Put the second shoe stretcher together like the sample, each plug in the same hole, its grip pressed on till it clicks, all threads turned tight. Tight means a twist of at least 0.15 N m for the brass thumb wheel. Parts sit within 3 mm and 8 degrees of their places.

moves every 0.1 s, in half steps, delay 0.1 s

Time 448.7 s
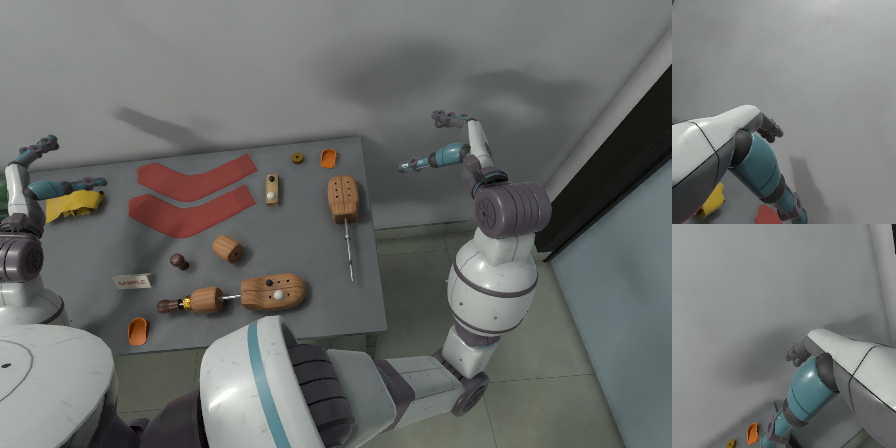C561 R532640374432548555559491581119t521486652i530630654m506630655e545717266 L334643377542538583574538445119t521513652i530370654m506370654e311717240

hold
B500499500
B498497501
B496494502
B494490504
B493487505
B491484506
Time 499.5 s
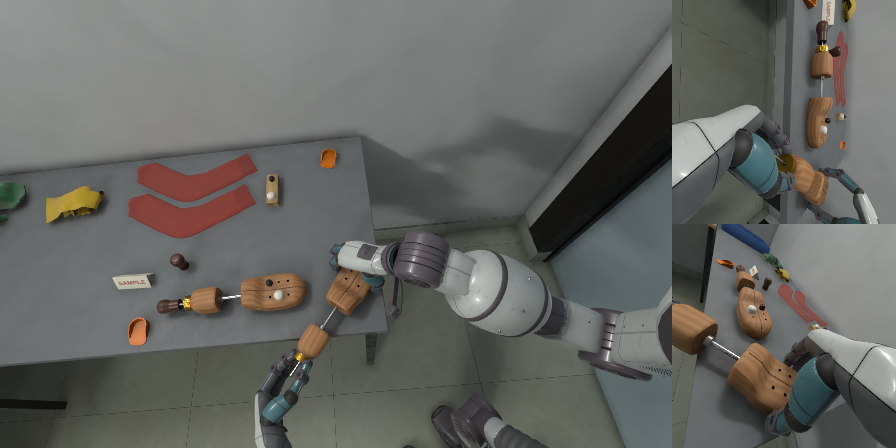C561 R493697323495600504418494556076t522507653i530605655m506604655e619688279 L459697273556499583554425463029t521467653i534418655m509418654e439629116

L501500501518502527500t503475493i498513496m500511496
L500500500535500547500t503476493i498514496m500511496
L499500499540498556500t503474492m500511496
Rt500532497m500487497 L499500499551498570500t502475492
L497500500561498586500t502477492m500510496
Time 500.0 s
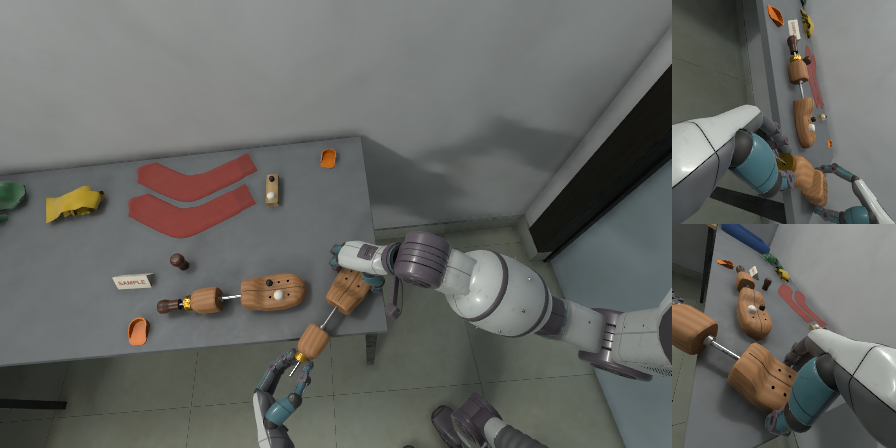C561 R493697323494600504418493556076t522507653i530605655m506604655e619688279 L459697273557500582574456449026t522465653i534419654m509419654e453640112

L499502499569498594500t502478493i498513496
L499500499571498596500
L499500499571498596500
L499500499571498596500t502479494i498512497m499509497
L499502499571500596500
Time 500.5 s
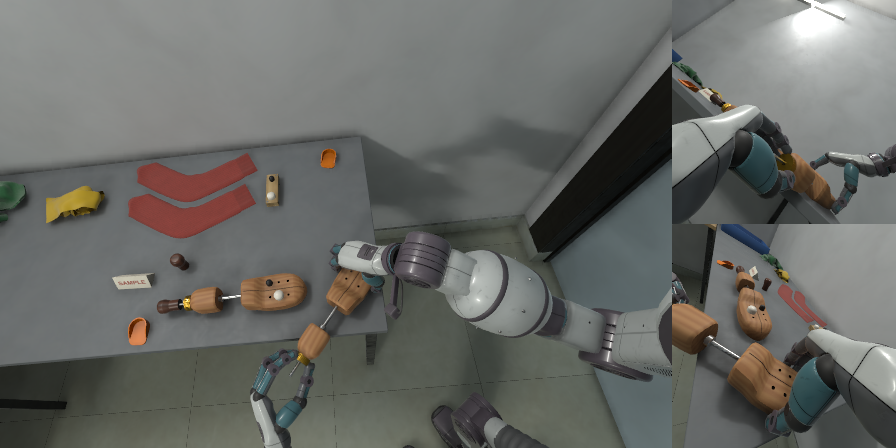C561 R493697323494600504418493556076t522507653i530605655m506603654e620688279 L459697273556501583565562455026t521465653i534419654m509419654e480667125

L499500499571502596500
L499500499569502597500t502480494
L499500499568502593500t502484496i498509498m500507498
L497500500547502566500t501494499i499503499m500502499
L497500500t499500500i500499500m500499500
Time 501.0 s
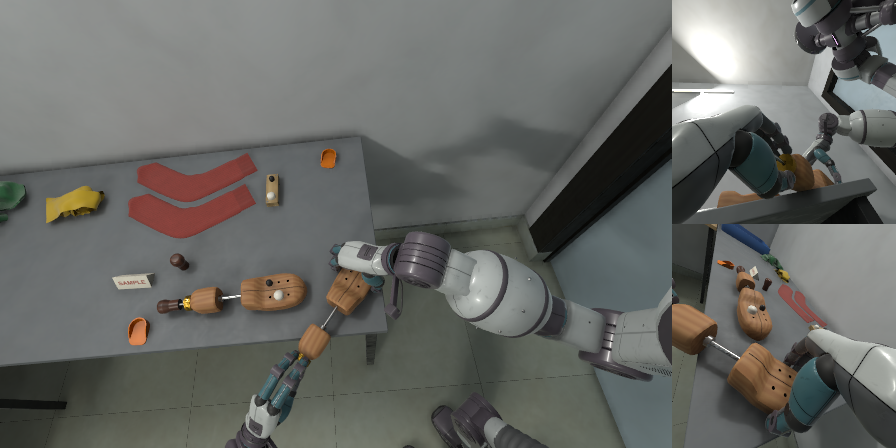C561 R493697323494600504418493556076t522507653i530605655m506604654e620688279 L459697273556500583500600501026t522466653i534419655m508420654e476676144

R501504501 L500500497485504479500t499500500
L500500497453504434500t500500499i500499500m500499500
L500500497436502408500t501500500m500499500e537474417
L500500497432500404500t501502500i500497500m500497500
L501500499432498404500
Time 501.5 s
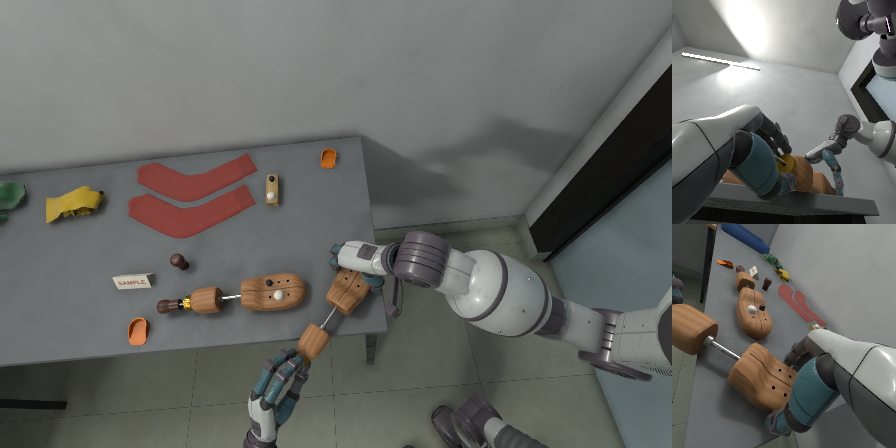C561 R493697323494600504418493556076t522507653i530605655m506604654e619688279 L459697273558500582546583467032t521469653i534417655m508417654e478672133

L501500499432498404500
L501502499431498403500
L501502499429498404500
L501500499429498404500i500499500
L501500499431498408500t500498500i500503500m501501500
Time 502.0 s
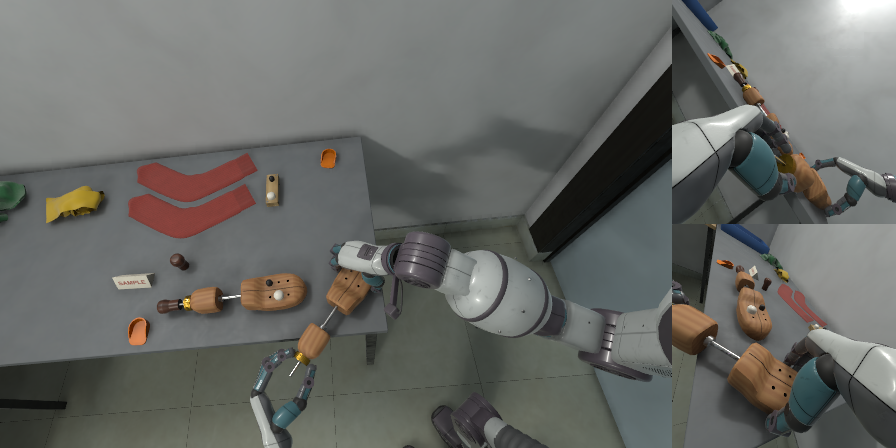C561 R493697323494600504418493556076t522507653i530605655m506604654e619688279 L459697273558499582582503442035t521470653i534415655m508415654e472657116

L503500500438500418500t500495500i500506500m501504500
L501500501447502431500
L500500500454502438500t500499500i499501499m500501500
L500500500467500457500t501491498i499505499m500503499
L500500500481500480500t503480495i498510497m499508497
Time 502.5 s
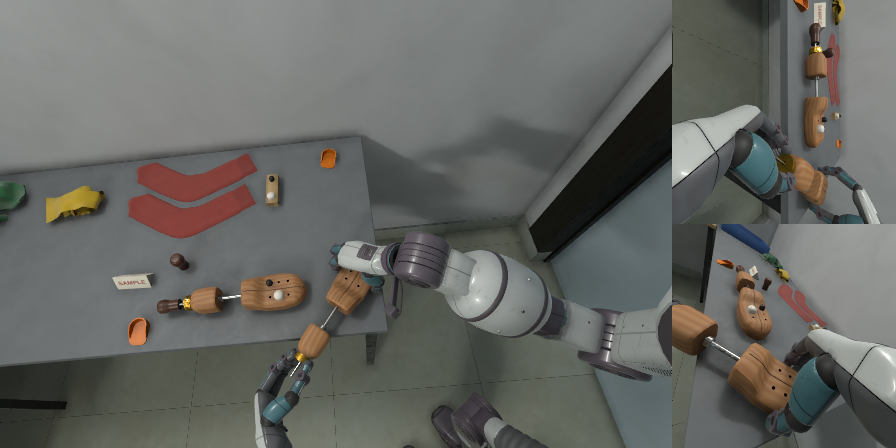C561 R493697323495600504418494556076t521507653i530605655m506604654e619688279 L459697273556499583555426461030t521468653i534418655m509417655e440631115

L503500500505502511500t504470491i498515496m499513495
L500500500526502539500
L500502500537500553500t503473491i498516495m500513495
L500500500546498564500t502475492i498515496m500512496
L497500500557498579500t502476493i498514496m500511496
